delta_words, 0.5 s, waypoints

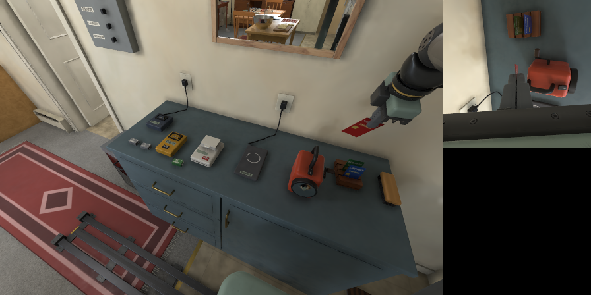R 412 295 391, 16 94 30, -30 33 -89, 0. Base. Head 25 45. Camera 1423, 0 71 71, 100 0 0

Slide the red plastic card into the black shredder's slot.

R left 1 open 1 B500588498
